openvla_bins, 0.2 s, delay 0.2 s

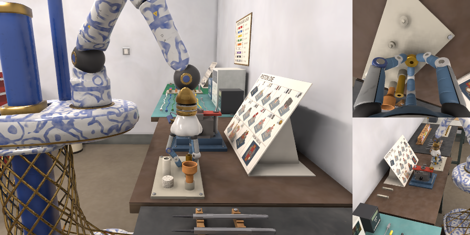R 29 135 756, 0 97 23, 100 -1 5, 24, tips 0 -19 146, 18 10 146, -18 10 146. Base. Camera 337, -1 -97 -24

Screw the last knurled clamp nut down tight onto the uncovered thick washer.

128 124 127 128 128 128 17 128 128 128 128 128 128 128 128 128 128 128 128
